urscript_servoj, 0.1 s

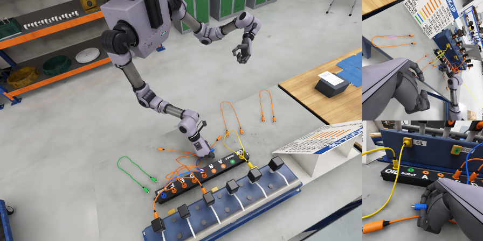R joints 4 -1 88 -12 -52 58, 538 -273 -2, 28 35 -89, 71 -70 -6, 1, tips 14 33 108, 22 55 108, 5 44 68, -11 40 60, -27 38 55. L joints 20 31 107 92 -100 68, 455 201 272, -49 -85 -18, -67 24 70, 12, tips 15 -28 109, 23 -65 110, 5 -44 74, -11 -40 66, -27 -38 59. Torso joints 500. Base. Camera 733 -677 893, -41 46 -79, 84 53 -13
servoj([0.0611, -0.0185, 1.5415, -0.2036, -0.8989, 1.0150]) # right
rq_move(252) # right
set_thumb([0.014, 0.033, 0.108]) # right
set_index([0.022, 0.055, 0.108]) # right
set_middle([0.005, 0.044, 0.068]) # right
set_ring([-0.011, 0.040, 0.060]) # right
set_little([-0.027, 0.038, 0.055]) # right
servoj([0.3514, 0.5474, 1.8738, 1.5988, -1.7527, 1.1930]) # left
rq_move(224) # left
set_thumb([0.015, -0.028, 0.109]) # left
set_index([0.023, -0.065, 0.110]) # left
set_middle([0.005, -0.044, 0.074]) # left
set_ring([-0.011, -0.040, 0.066]) # left
set_little([-0.027, -0.038, 0.059]) # left
set_torso([0.500])
set_base([0.000, 0.000, 0.0000])

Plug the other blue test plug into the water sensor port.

servoj([0.0563, -0.0160, 1.5909, -0.1943, -0.9424, 1.0018]) # right
rq_move(254) # right
set_thumb([0.018, 0.054, 0.097]) # right
set_index([0.021, 0.037, 0.097]) # right
set_middle([0.005, 0.043, 0.065]) # right
set_ring([-0.011, 0.041, 0.057]) # right
set_little([-0.027, 0.039, 0.053]) # right
rq_move(223) # left
set_index([0.022, -0.064, 0.110]) # left
set_middle([0.005, -0.044, 0.073]) # left
set_ring([-0.012, -0.040, 0.066]) # left
